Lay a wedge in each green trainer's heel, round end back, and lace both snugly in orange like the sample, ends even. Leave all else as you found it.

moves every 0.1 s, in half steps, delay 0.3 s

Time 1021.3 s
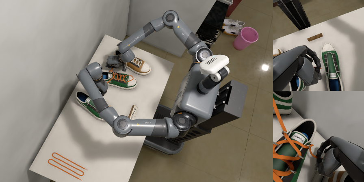C569 R493845422500600501403499523000t518540607i524550608m506545563r486543556e579747457 L471810359452587488413454515000t516460608i524451609m506455564r486457556e510753297

R522450524507508502500
R531474535504506500500
R536486544502506499500
R537490546503504501500 L500500500
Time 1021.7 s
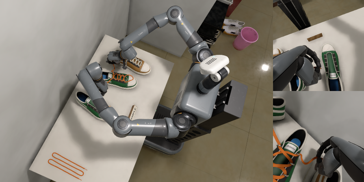C569 R495830425498600507404496529000t518540607i524550608m506545563r486543556e584738458 L471810358452587488413454515000t516460608i524451609m506455564r486457556e510753297

R539490545503504501500 L501510485506496498500
R538490543504504500500 L499524464512492493500
R538490543504504499500e544484515 L496534450516488492500
R538490543502504499500 L494538446518488491500
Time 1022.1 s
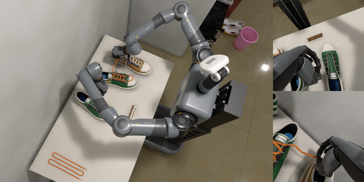C569 R505827436498600509406495533000t518540607i524550608m506545563r486543556e594736463 L471812357453588490412455512000t516460608i524451609m506455564r486457556e510753295

R538490543503504501500 L495536448518488491500
R539490545504504500500 L498534451516488492500
R528492532 L500524466512492493500
R511498513 L499510486505496496500
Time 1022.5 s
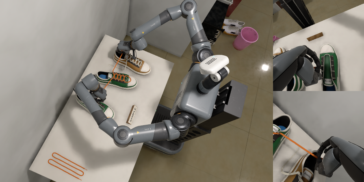C569 R512826444498599511407494535000t518540607i524550608m506545563r486543556e605733466 L470819347459591496409459500000t516460608i524451609m506455564r486457556e512758282

L499502498
hold
hold
hold
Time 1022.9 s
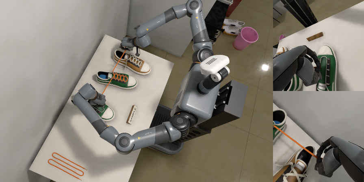C569 R515825449498599513407494536000t518540607i524550608m506545563r486543556e609733468 L470822343462593499407462494000t516460608i524451609m506455564r486457556e514760277

R502498499
R502498499
hold
hold
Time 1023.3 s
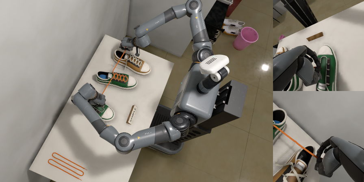C569 R515825449498599513407494536000t518540607i524550608m506545563r486543556e609733468 L470822343462593499407462494000t516460608i524451609m506455564r486457556e514760277

hold
R503498503 L500498496
R505496509 L496496491
R504496511 L496496489
R504498509 L496496489
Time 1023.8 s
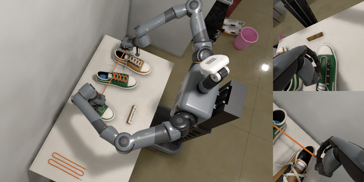C569 R516824449498599513407494536000t518540607i524550608m506545563r486543556e610733468 L470822342462593499407462494000t516460608i524451609m506455564r486457556e514760277

R505498509 L496498491
R505498509 L496498491
R505496509 L496498489
R506496510 L496496489
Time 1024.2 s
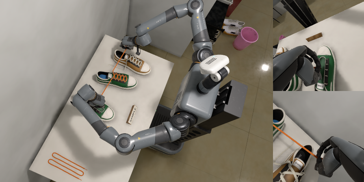C569 R517824451498599513407494536000t518540607i524550608m506545563r486543556e612733468 L469821340462593499407462494000t516460608i524451609m506455564r486457556e514759276

R506496510 L496496491
R500500500 L500500500
hold
hold
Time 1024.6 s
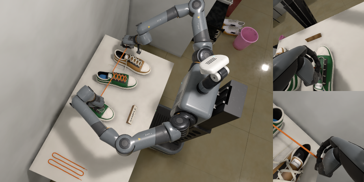C569 R518823453498599512407494536000t518540607i524550608m506545563r486543556e614733468 L468821339463593499407463494000t515460608i524450609m506455564r486457556e514759275

hold
hold
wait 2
R512504482498524501500 L538506504505478496500
R525508465494546502500 L578512508509458490500
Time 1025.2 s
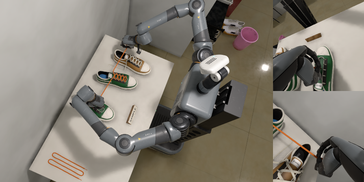C569 R517823452498599513407494536000t518540607i524550608m506545563r486543556e613733468 L468821339462593499407462494000t515460608i524451609m506455564r486457556e514759275

R529508454495554504500 L594512509511450489500
R529508454497554503500 L594512509511450489500
R528512457496554501500 L592514511511448489500
R528514457496554501500 L593514513512448487500
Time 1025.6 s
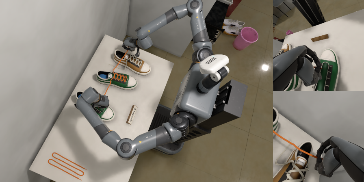C569 R522825445500600509423494564000t518540607i524550608m506545563r486543556e608733467 L484823340469595495412469465000t515460608i524451609m506455564r486457556e518760267

R521518453496552501500 L593514513512450487500
R510526449494552502500e424520469 L591514514510450487500
R497536443494554502500 L583516521511454489500
R489546438496554501500 L575520533511458489500
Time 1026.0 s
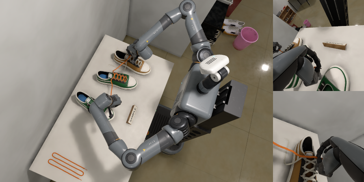C569 R527828436501600506450495586000t518540607i524550608m506545563r486543556e596736464 L502826343478597492426478436000t515460608i524451609m506455564r486457556e525760256

R486552437496550501500 L566524548509462490500
R488554442496542501500 L557526557508466493500
R498558456496528501500 L556526562508468493500
R507556469496516501500 L556524562508468493500
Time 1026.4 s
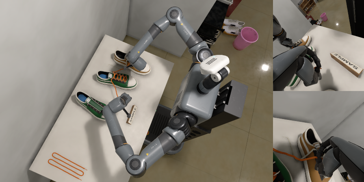C569 R526837423501600502488498599000t518540607i524550608m506545563r486543556e578746455 L519831349488599493450488414000t515460608i524451609m506455564r486457556e528761252

R509534486 L555524560506468493500
R505512496 L554524556506470493500e476516537
L543520544506476493500
R500500500500500500500 L529516532505484496500
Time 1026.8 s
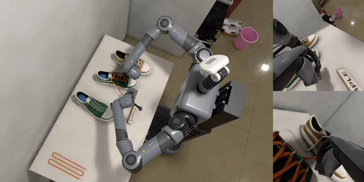C569 R526848416500600500503500600000t518540607i524550608m506545563r486543556e571755450 L533837364495600497474495404000t515460608i524451609m506455564r486457556e524766258

L525514525503488497500e496530517
L524514523503488497500e522586502
L521526522504488499500e539612496
L517546517502488499500e546606502
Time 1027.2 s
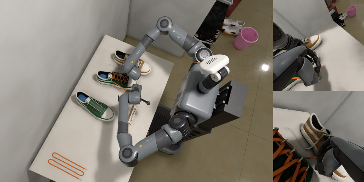C569 R526848416500600500503500600000t518540607i524550608m506545563r486543556e571755450 L539841371499600499485499401000t515460608i524451609m506455564r486457556e521771264

R500498500 L516558513e545588506
L516564509e547578505
L511550506e537554503
L505522502e517524500
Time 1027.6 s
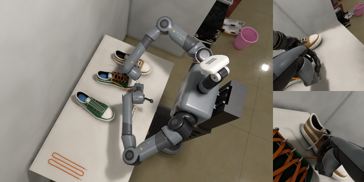C569 R526848415500600500502500600000t518540607i524550608m506545563r486543556e571755450 L543849375500600500492500400000t515460608i524451609m506455564r486457556e530793264

hold
hold
hold
hold
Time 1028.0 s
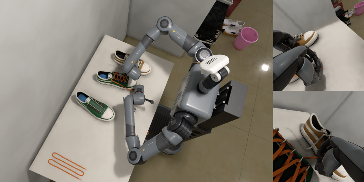C569 R526848416500600500502500600000t518540607i524550608m506545563r486543556e571755450 L544856375500600500491500400000t515460608i524451609m506455564r486457556e535800265

hold
R500500500
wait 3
R500500500
hold
Ri500495497
Rt500502498i500499498m500500503r500499503 Lt502498498i500501498m500500503r500501503
Rt500496500i501506500m500498507r500499505 Lt502504499i501494499m500500506r500503506
Rt500493501i501510501m500500508r500498509 Lt502507500i501489500m500502509r501504508
Rt500492501i501510501m500500506r500499506 Lt502508501i501489501m500501508r500502507
Rm500501506r500499505 Li501493501r500500505
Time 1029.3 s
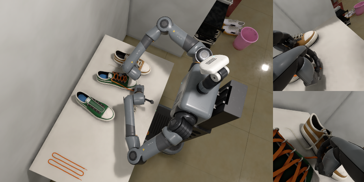C569 R526848416500600500502500600000t517540607i524551608m506545565r486543558e571755450 L544856375500600500491500400000t515460607i524450608m506455565r486457557e534800265

Rt500498500i500502500m500500504 Lt500502500i500498500
Rr500499502
R501492502i500499500 L499492498m500500501
R501460508 L499460492e517510489
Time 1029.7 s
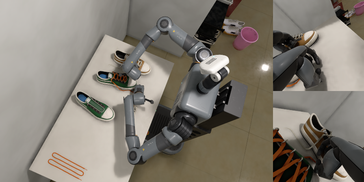C569 R526848416500600500502500600004t517532608i525561609m506544574r487541565e571755450 L544856375500600500491500400004t517468608i525439609m506457574r487460566e534800265

R501428514 L499428486e530522484
R502414516 L502414482e529520487
R505414518 L500414483e507502491
R503414518 L498414484
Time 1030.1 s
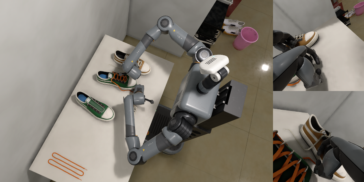C569 R526843417500600500502500600004t517532608i525561609m506544575r487540567e574750452 L544850374500600500491500400003t517468607i525439609m506457575r487460566e538802263

R500416517 L497416482
R500416517 L497414482
R501424514 L498422484
R503454507 L501454491
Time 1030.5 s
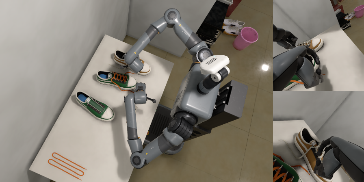C569 R527824421500600500502500600004t517532608i525560609m506544575r487540567e581739456 L544831370499600500491500400003t517468607i525439609m506457575r487460566e537800261

hold
hold
hold
R500500500
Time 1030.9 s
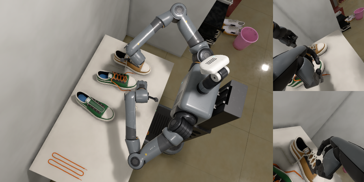C569 R527811423500600500502500600004t517532608i525560609m506544575r487540567e585735458 L544818368499600500491500400003t517468607i525439609m506457575r487460566e534796261

L500500500
hold
L498500501
hold
